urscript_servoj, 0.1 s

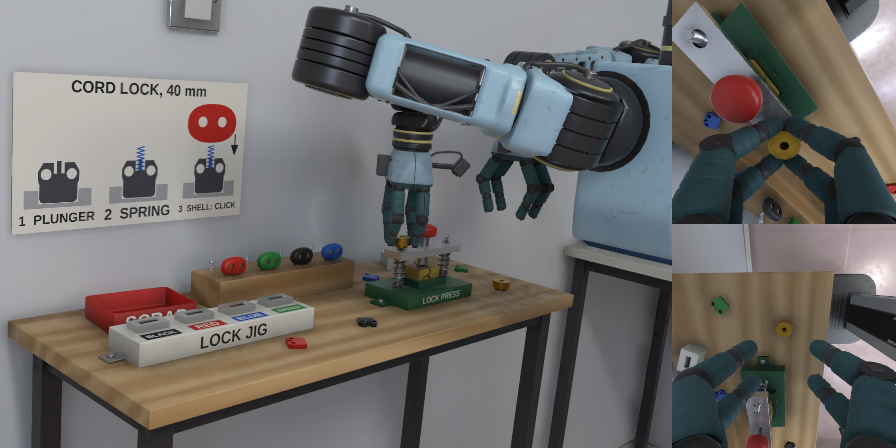R joints 109 38 -97 128 -75 84 89, 332 -78 142, 0 0 -100, -100 1 0, 46, tips 19 -31 131, 19 31 131, -19 31 131, -19 -31 131. L joints 108 49 -106 125 -82 81 -145, 376 144 102, 0 0 -100, -78 62 0, 1, tips 19 8 130, 19 -8 130, -19 -8 130, -19 8 129. Torso joints 643. Base. Camera -417 1114 360, 68 -71 -19, -71 -70 9
servoj([1.9070, 0.6557, -1.6976, 2.2271, -1.3142, 1.4709, 1.5474]) # right
rq_move(151) # right
set_thumb([0.019, -0.031, 0.131]) # right
set_index([0.019, 0.031, 0.131]) # right
set_middle([-0.019, 0.031, 0.131]) # right
set_ring([-0.019, -0.031, 0.131]) # right
servoj([1.8768, 0.8572, -1.8474, 2.1852, -1.4342, 1.4219, -2.5220]) # left
rq_move(254) # left
set_thumb([0.019, 0.008, 0.130]) # left
set_index([0.019, -0.008, 0.130]) # left
set_middle([-0.019, -0.008, 0.130]) # left
set_ring([-0.019, 0.008, 0.129]) # left
set_torso([0.643])
set_base([0.000, 0.000, 0.0000])

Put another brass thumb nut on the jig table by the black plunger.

rq_move(149) # right
set_index([0.019, 0.030, 0.131]) # right
servoj([1.8824, 0.8547, -1.8532, 2.1836, -1.4306, 1.4185, -2.1956]) # left
rq_move(255) # left
set_thumb([0.019, 0.006, 0.128]) # left
set_index([0.019, -0.002, 0.127]) # left
set_middle([-0.019, -0.002, 0.127]) # left
set_ring([-0.019, 0.002, 0.127]) # left
set_base([0.000, 0.000, 0.0002])
